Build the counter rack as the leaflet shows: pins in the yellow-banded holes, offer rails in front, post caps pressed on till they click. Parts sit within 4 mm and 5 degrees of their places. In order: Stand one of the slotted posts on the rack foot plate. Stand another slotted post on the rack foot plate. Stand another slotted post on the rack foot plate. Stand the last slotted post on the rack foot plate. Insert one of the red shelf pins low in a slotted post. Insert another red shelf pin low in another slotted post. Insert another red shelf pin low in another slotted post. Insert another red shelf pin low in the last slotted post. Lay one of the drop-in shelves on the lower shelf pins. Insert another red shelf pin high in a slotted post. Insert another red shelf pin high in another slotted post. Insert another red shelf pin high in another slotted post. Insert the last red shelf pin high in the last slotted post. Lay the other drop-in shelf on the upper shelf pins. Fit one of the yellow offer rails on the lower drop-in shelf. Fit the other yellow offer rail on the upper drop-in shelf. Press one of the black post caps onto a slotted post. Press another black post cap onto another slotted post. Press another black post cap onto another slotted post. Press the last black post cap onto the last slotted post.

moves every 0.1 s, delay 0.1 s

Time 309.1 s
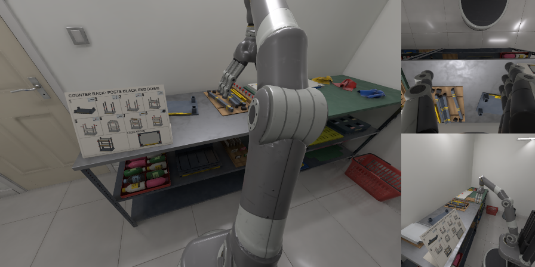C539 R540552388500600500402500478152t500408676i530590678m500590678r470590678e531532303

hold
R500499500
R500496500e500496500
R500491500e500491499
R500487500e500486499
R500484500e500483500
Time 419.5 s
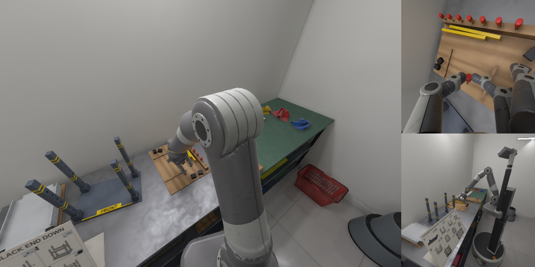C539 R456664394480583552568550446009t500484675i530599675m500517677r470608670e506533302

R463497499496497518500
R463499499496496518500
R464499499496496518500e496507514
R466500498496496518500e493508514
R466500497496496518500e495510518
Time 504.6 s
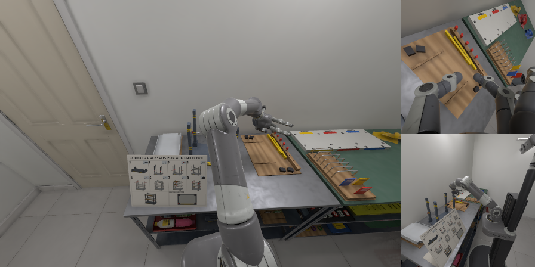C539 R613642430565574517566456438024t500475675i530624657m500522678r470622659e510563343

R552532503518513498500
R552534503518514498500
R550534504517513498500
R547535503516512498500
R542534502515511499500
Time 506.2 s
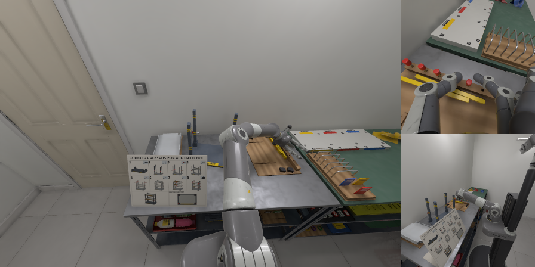C539 R658673433576561521532493405024t500475675i530624657m500522678r470622659e531597361

R500501500
R500506498
R500512495
R500515496e502504501
R500515499
R500513500
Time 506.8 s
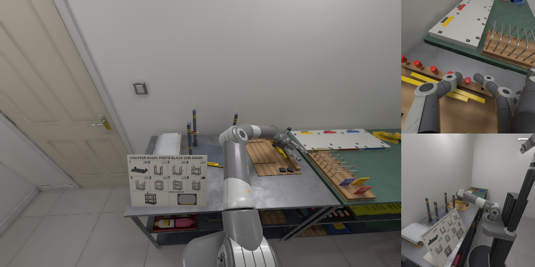C539 R658677431576561521532493405024t500475675i530624657m500522678r470622659e532599362

R499511500
R499506500
R500502500
hold
Rt500503500m500496500r500502498
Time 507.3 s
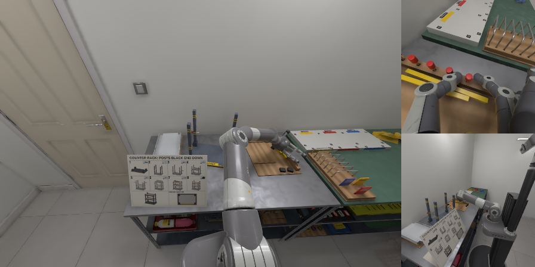C539 R658682431576561521532493405024t500475675i530624657m500522678r470622659e532602362

Rt500504500m500495500
Rm500495500
Rt500504500m500495500r500503497
Rt500504501m500495500
Rt500504501m500498500
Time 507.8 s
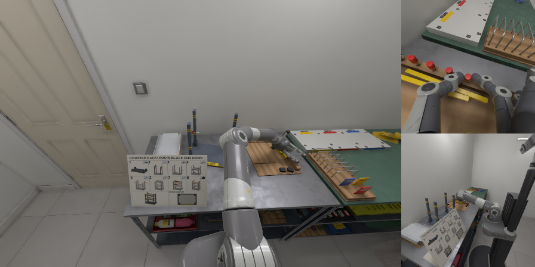C539 R658682431576561521532493405014t500479675i530624657m500517678r470621660e532602362

Rt500501500m500500499
Rt500507497i500497502m500487495r500502498
Rt500514493i500493506m500474488r500499501
Rt500520490i500492506m500466482r500495504
Ri500492506m500468483r500493506
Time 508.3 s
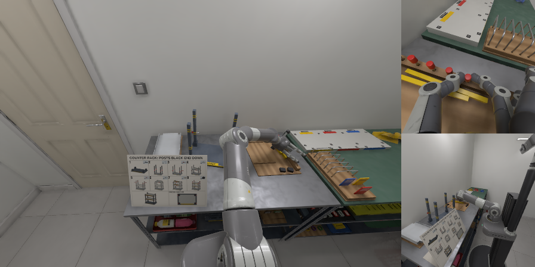C539 R658682431576561521532493405009t500482675i530620661m500515678r470619662e532602362

Rt500520491i500492506r500492506
Ri500492505r500493505
Ri500492505
Ri500492505r500499501
Ri500492505
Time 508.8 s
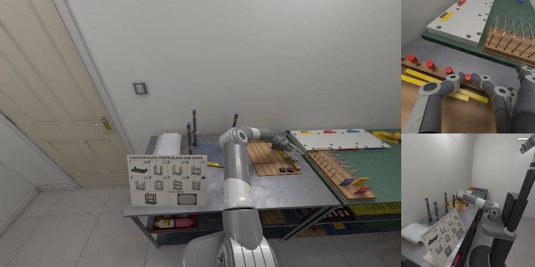C539 R658682431576561521532493405009t500482675i530608669m500514677r470607671e532602362

R500498500i500492504
R500491500i500491504
R500483500i500493504
R499480500
R500482500
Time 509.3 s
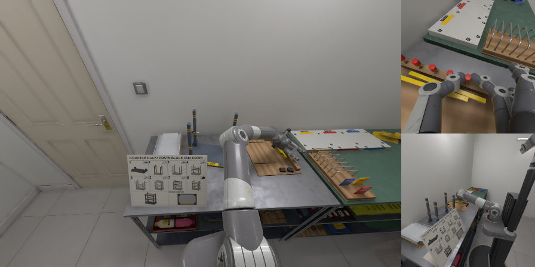C539 R658677431576561521532493405009t500482675i530596675m500514677r470608670e532599362

R500490500
hold
R500500499
hold
hold
hold
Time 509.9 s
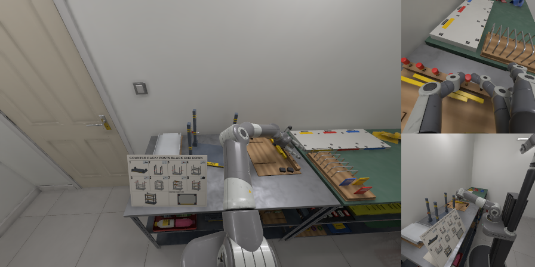C539 R658673431576561521532493405009t500482675i530595676m500514677r470608670e531596361

hold
R501500499
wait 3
R492490500499499500500
R483478499498497499500
R470468498497493499500
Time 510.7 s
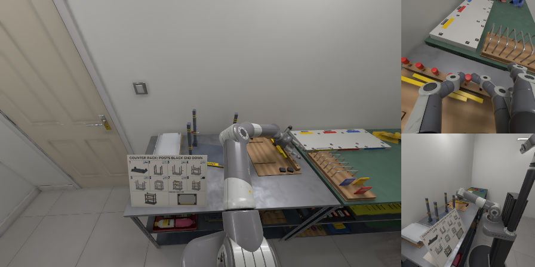C539 R656672431576561521532493406009t500482675i530595676m500514677r470608670e530595360

R460465497495490498500
R454464497493489498500
R451465498493489498500
R450466498493489498500
R450467497493489498500
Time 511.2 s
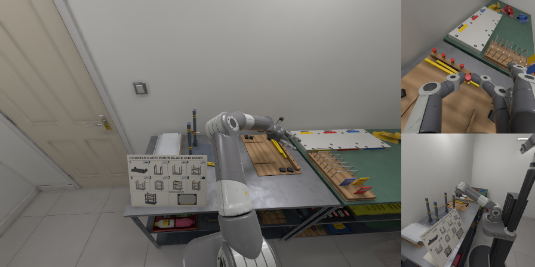C539 R635654430574561529549483414009t500482675i530595677m500514677r470608670e514574351

R450467497493488497500
R449468498492488497500e475470468
R449468498492488498500e478471467
R450468498493488498500e479474466
R449468499493488497500e482476466
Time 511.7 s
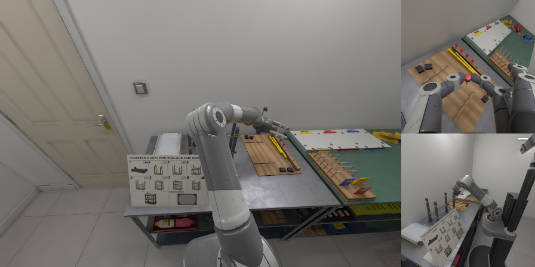C539 R607636429569562538566470431009t500482675i530595677m500514677r470608670e498557334

R449468500492488497500
R449468501492487496500
R449469501492486496500
R448469503492486496500
R449469505492485496500
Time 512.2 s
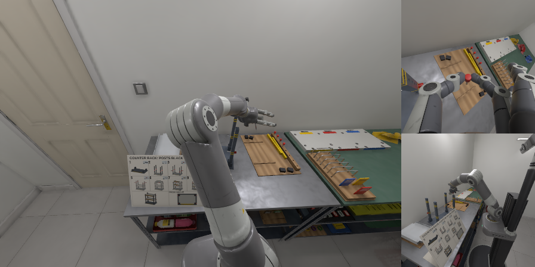C539 R578619429562564546578457455009t500482675i530595677m500514677r470608670e490545315

R448471507491484495500
R447474508490484494500
R444479508489485493500
R441484507488486492500
R440489505487488492500
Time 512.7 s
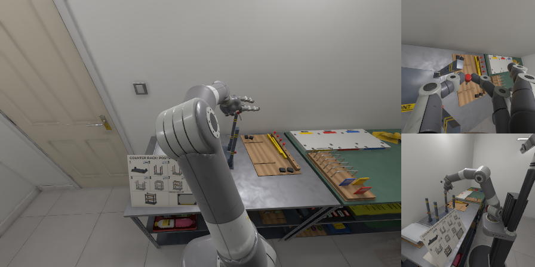C539 R549605433554566552581443488009t500482675i530595677m500514677r470608670e489539303

R439492504487489492500
R439496504486490491500
R439499504486490491500
R439502503486491491500
R439505501485492491500
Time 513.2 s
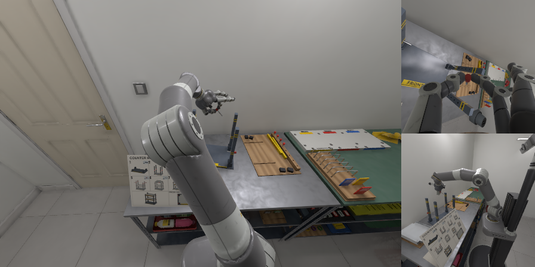C539 R516601435555570546570432520009t500482675i530595677m500514677r470608670e481544304

R440510500484491491500
R441516499484491491500
R445524497484490491500
R449531495483490492500
R455538492483490492500
